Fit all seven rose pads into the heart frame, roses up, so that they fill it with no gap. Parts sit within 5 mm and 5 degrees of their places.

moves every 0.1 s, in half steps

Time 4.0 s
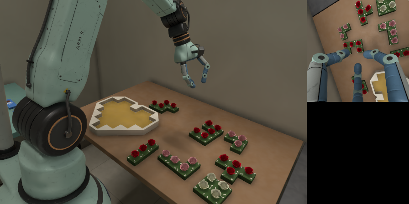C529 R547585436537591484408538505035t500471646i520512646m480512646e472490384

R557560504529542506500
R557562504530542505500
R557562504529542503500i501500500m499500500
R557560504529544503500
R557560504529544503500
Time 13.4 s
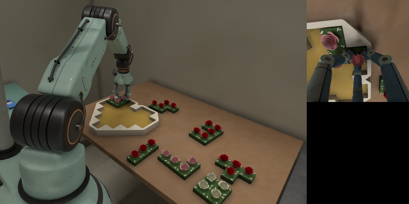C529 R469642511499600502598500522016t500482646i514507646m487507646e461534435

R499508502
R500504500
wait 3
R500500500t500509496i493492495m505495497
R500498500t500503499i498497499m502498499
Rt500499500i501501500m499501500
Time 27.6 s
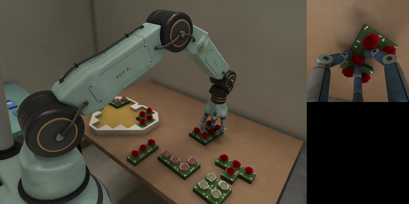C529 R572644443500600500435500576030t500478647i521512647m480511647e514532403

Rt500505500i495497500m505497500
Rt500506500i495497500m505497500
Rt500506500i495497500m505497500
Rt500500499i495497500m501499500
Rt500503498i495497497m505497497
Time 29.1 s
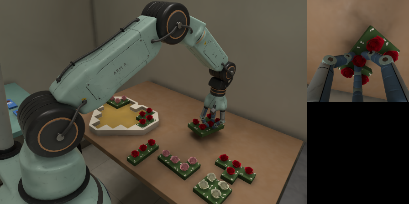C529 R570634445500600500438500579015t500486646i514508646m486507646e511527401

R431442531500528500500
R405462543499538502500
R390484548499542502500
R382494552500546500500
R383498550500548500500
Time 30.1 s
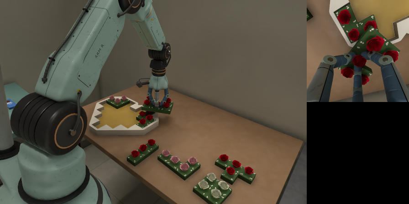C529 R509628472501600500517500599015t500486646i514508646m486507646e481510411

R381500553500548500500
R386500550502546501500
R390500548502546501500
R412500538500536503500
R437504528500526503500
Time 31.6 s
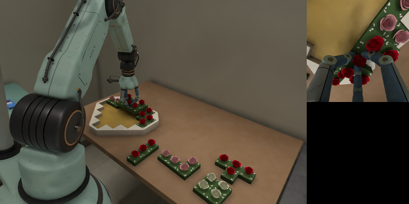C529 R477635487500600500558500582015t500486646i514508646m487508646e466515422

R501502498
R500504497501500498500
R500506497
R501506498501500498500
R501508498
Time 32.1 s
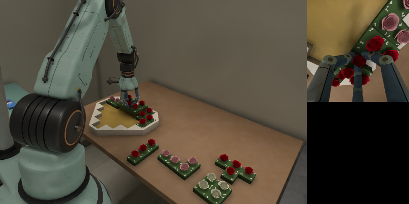C529 R478637486501600501558499582015t500486646i514508646m487508646e466515422

R500510500
R500510500
R500510500
R502510501
R502508501
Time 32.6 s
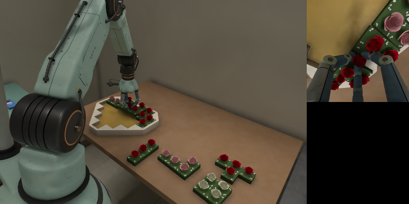C529 R478640486501600501558499582015t500486646i514508646m487508646e466517423

R502508501
R502510501
R502510501
R500510500
R500506500
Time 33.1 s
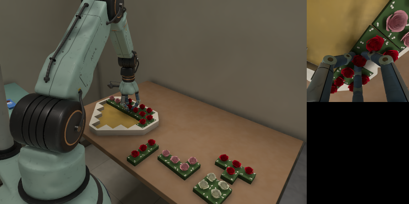C529 R478642487501600501558499582015t500486646i514508646m487508646e467519425

R500502500
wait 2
Rt500505498i493496497m507497497
R500498500t500499500i499500500m501500500
Rt500498500i502501500m498501500
R500498500t500496500i503502500m497502500
Rt500491500i508504500m492505500
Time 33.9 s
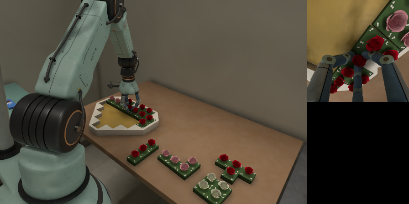C529 R478642487501600501558499582020t500483646i516509646m484509646e467519425

R499498502t500490500i508505500
R500498503t500494500i505503500m495503500
R500498506
R500496506
R500496506
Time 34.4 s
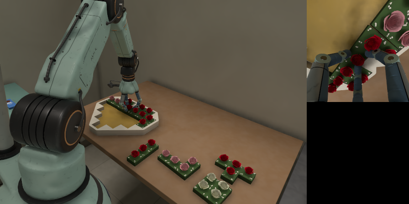C529 R478641487501600501558499582036t500474646i523513646m478513647e466519425

R499492504
R499488502
R500474500
R501462498
R502456491
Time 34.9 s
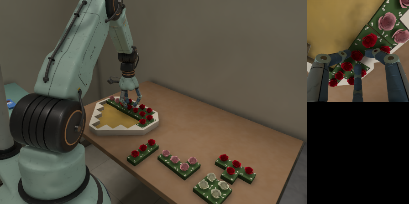C529 R478636488501600501558499582036t500474646i523513646m478513647e466516423

R505458478503498500500
R513470451506492500500
R521484423510488498500t500498500i501501500m498501500
R527494397515484495500
R531498384518482492500
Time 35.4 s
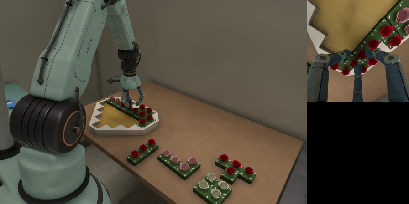C529 R482629472503600509550491586038t500473646i523514646m477514647e467503409

R532500377515482489500
R532500377509482489500
R530502378498482493500
R532504380490482497500
R533506384486482498500
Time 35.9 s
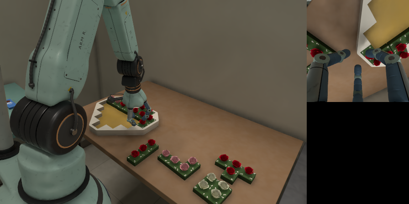C529 R491629439508598516534483593039t500472646i524514646m476514647e469492390

R532508388484482500500
R528510400486484501500
R521512423490488502500
R513508454493492502500
R508504478
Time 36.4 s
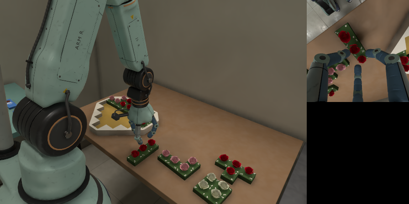C529 R498632415506600508521491597039t500472646i524514646m476514647e472490383

R504502493
hold
R500500500
hold
hold
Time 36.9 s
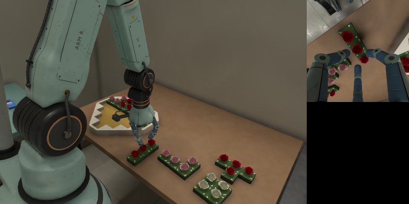C529 R498632414506600507521492598039t500472646i524514646m476514647e472490383

R502500501499500502500
R502502501497500503500
R503510503493500505500
R505520504492500506500
R503532503492498506500
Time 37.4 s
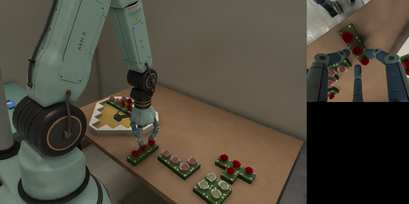C529 R498634414502600503521497598039t500472646i524514646m476514647e475492386

R503540503495498503500
R502542501497500503500
R500536500t500505500i496497500m504498500
R498524499
R500512500i496497500m504498500
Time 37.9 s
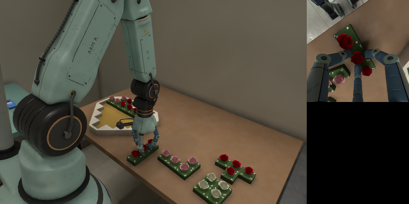C529 R499644415500600500520500598033t500476646i521512647m478513647e482498394

R500504500t500505500i496498500m504497500
Ri496498500m504497500
Rt500502500i498499500m504497500
Rm502499499
Rt500505498i493496497m506497497
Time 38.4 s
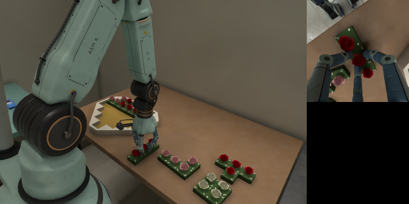C529 R499644415500600500520500598027t500479647i519511647m482510647e482499394

Rt500510496i488493494m511494494
Ri488492494
Rm511494495
Rt500509496
hold
Rt500510496i488493494m511493494
R500494500
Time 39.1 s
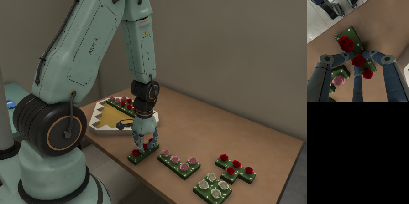C529 R499645415500600500520500598024t500480646i517510646m483510646e482499394

R500484500i488492494m512493494
R496462505500496500500
R491442513500492500500t500510495
R480436536500480500500i487492493m512493494
R466442561500466500500
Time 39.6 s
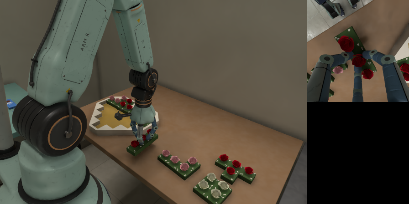C529 R497633418500600500513500599024t500480646i517510646m483510646e474492387

R452460587500452500500
R443482604500442500500
R440496610499438502500
R439500611500436503500
R436502611502436501500
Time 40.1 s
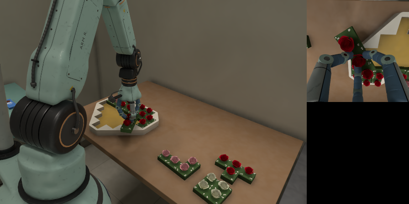C529 R481627446500600499461501592024t500480646i517510646m483510646e467495397

R435502613502436501500
R437502614502436501500
R438502613502436501500
R438502613502436501500
R440502607503442503500
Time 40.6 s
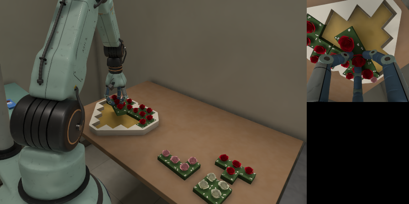C529 R464627477501600499415501552024t500480646i517510646m483510646e459505414

R450502589502450501500
R460506571502458501500
R475516544502474501500
R490524521502490501500
R496528507502496501500
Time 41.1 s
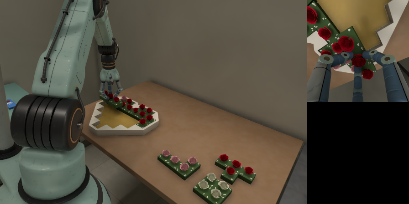C529 R454631494500600499403500523024t500480646i517510646m483510646e455516424

R499528502
R500522500
R501514498
Ri488492494m511492494
hold
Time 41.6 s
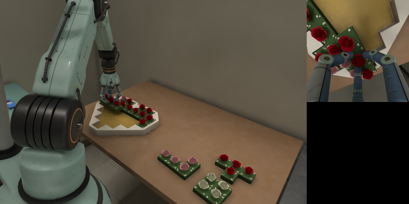C529 R454636494500600500402500522024t500480646i517510646m483510646e455518426

hold
R497498500500500497500
R496498499498500496500
R496500499498500496500
R497504500
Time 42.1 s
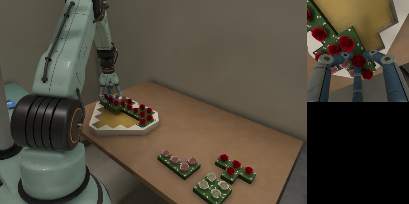C529 R454635493502600499403502522024t500480646i517510646m483509646e454518426

R500506500
R500508500
R500510500
R500510500
R500512500500498500500
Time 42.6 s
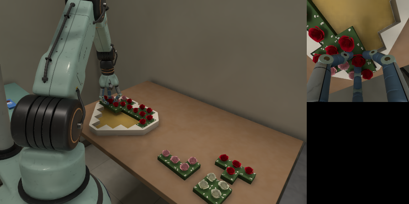C529 R454638494503600499403503522024t500480646i517510646m483509646e454519427

R499512502
R499510502500498500500
R499508502500496500500
R500510503
R500510503
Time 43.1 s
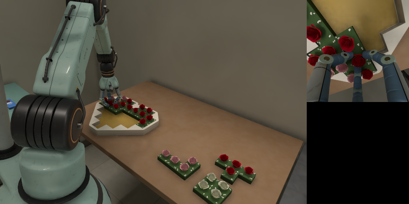C529 R453641494503600499402503519024t500480646i517510646m483509646e453521429

R500508500
R500504500t500511496i489491494
hold
hold
Rt500506498i494496498m506496498
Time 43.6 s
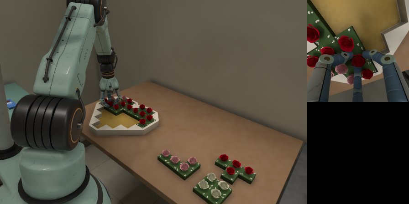C529 R453642494503600499402503520024t500480646i517510646m483509646e453522429

R500498500t500500499i499500500m500499500
Rt500498500i502501500m498501500
R500498500t500496500i503502500m497502500
R500498500
R500498500
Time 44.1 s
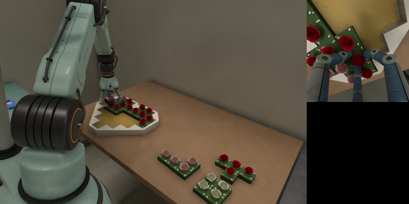C529 R453641494503600499402503520032t500476647i520512646m479511646e453521429

R499498502
R497498503
R497498503i501500500
R497496503i501501500m499501500
R499492502t500499500
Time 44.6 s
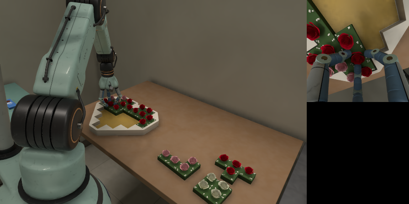C529 R453640495503600499402503520033t500475647i521512647m479512646e453521429

R499486502
R500472500
R501458498
R508454491500502500500
R519460477503508500500
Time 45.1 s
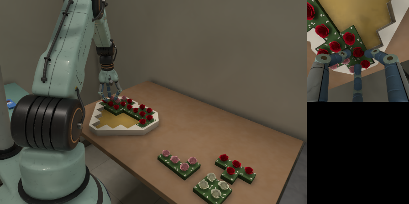C529 R454631493503600500402503521035t500474647i522513647m478512646e453517425

R541474456508518499500
R560488433516526500500t500498500i502501500m498502500
R574496413524532500500
R583498403527534499500
R586498397524536500500m499500500
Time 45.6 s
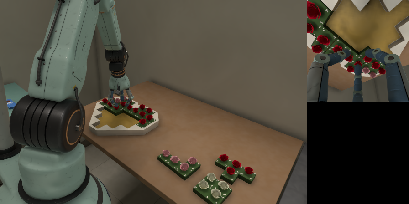C529 R473628473505598518412496546039t500472647i523514647m476514646e461501409

R587500398518538500500
R586502400511538499500
R586500402503538500500
R583500406497538500500
R588500404496538502500
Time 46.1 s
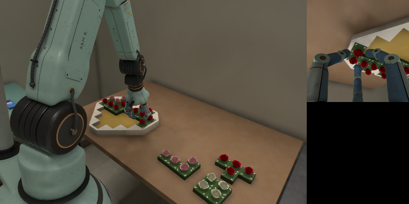C529 R496628446512597522433491574039t500472647i524514647m476514646e469493393

R588500404494538500500
R589498402494538500500
R589500405493538502500
R590504404493538502500
R588506407496538499500
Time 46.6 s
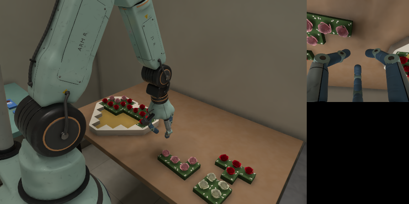C529 R520629419516598513464493593039t500472647i524514647m476513646e477492383

R586506405497538497500
R589508402497538497500
R590508404500536497500
R588508407503536497500
R585510407503536497500
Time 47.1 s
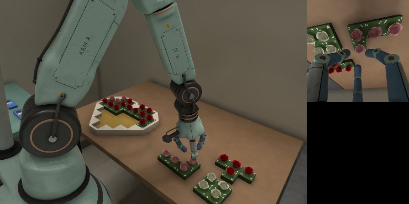C529 R544631392522597508499492600039t500472647i524514647m476513646e488494375

R573510418501532498500
R563508433503526500500
R539504460501516498500
R520504480501508498500
R508502494
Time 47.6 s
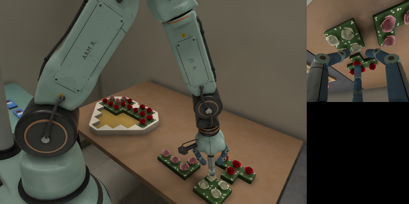C529 R555632379524597506516490598039t500472647i524514647m476513646e496497370

hold
hold
hold
R500500500499500504500
R503502500497500510500
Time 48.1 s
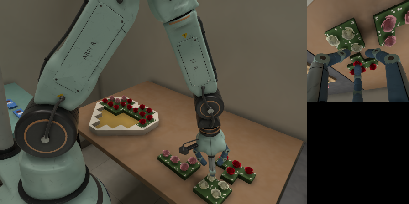C529 R555632379521597506516491598039t500472647i524514647m476513646e496497370

R507510501495500522500
R511520499492498530500
R511532496492498528500
R507542498494500519500
R503542500497500510500
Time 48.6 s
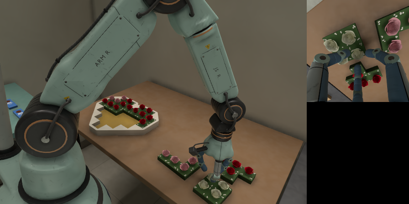C529 R557640379500600500516500599039t500472647i524514647m476513646e506505372

R500536500t500505500i496497500m504498500
R500524500
R500512500t500505500i496497500m504498500
Rt500505500i495498500m504498500
Rt500505500i495498500m504498500
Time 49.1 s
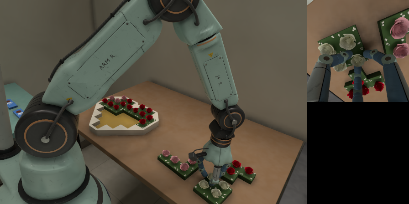C529 R557645378500600500516500599027t500479647i519511647m480511647e510509373

Rt500505500i495498500m504498500
Rt500503499i496497498m504498498
Rt500506497i491494495m509495495
Rt500510494i487492492m514492492
hold
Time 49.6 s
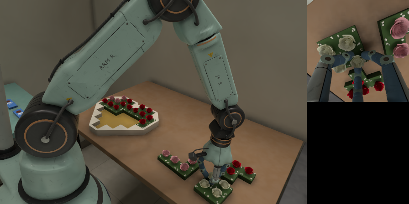C529 R557645378500600500516500599020t500483645i515508645m483510645e510509373

Rt500508496i490495495m512492494
hold
hold
R500492500
R499482502
R495460506500498500500
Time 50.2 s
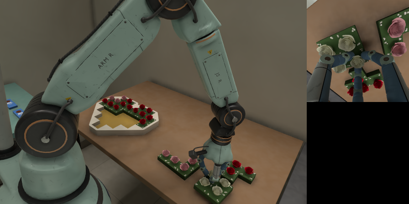C529 R557642379500600500516500599020t500483645i515508645m483510645e509508372

R488440514500492500500
R466434531500482500500
R445440553500470500500
R425460573500458500500
R412482585499450502500
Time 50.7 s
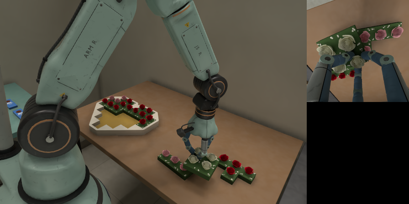C529 R543627392501600499489501599020t500483645i515508645m483510645e494497375

R408494589500448503500i490496496m511491495
R408500589502448501500
R405502590502448501500
R405500590502448501500
R404500594502446501500
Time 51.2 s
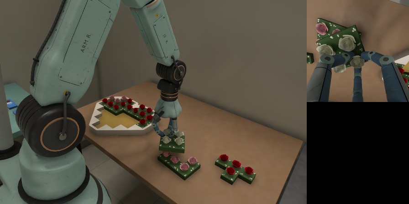C529 R517627417501600499443501582020t500483645i514508645m483509646e481493383

R404502594500446503500
R405502593500446503500
R405502593502446501500
R406500591502448501500
R406500591502448504500
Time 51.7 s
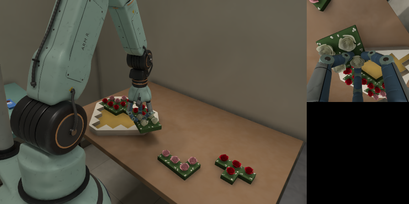C529 R491627443501600499410501544020t500483645i514508645m483509646e471494394

R408502592502448504500
R415502588502452501500
R429502571502460501500
R446506554502470501500
R471516531502484501500
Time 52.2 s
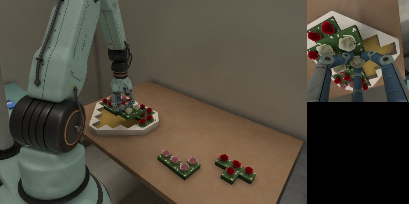C529 R472628462501600499400501508020t500483645i514508645m483509646e463499405

R487524512502492501500
R496530505
R500530500
R500522500i491497496m511491493
R500512500
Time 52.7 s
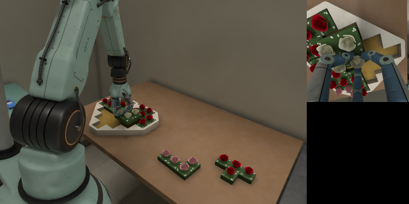C529 R471635463500600500400500506020t500483645i514508645m483509646e463503410

R500506500
hold
hold
hold
R500500497502498501500
R500502494503492503500
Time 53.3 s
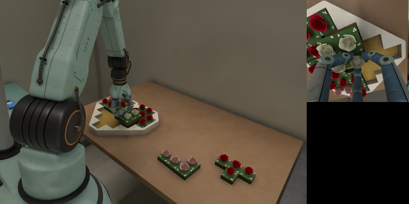C529 R471636463499600501400499505020t500483645i514509645m483509645e464503411

R500504494502492501500
R500504497500496500500
R499506502
R499510502
R500510500t499507497i492496496
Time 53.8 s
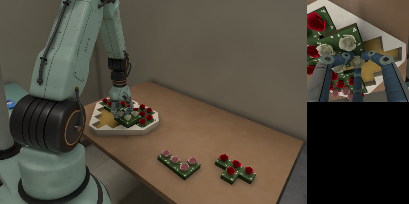C529 R470638462499600501400499502020t500483645i514509645m483509645e464504411

R501510498
R501512498
R501512498
R503510500500502500500
R503510500
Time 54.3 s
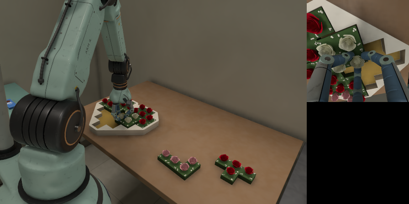C529 R471641462499600501400499503020t500483645i514508645m483509645e464506413

R503510500
R500510500
R500508500
R500504500500502500500t499507497i493496496m512492493
hold
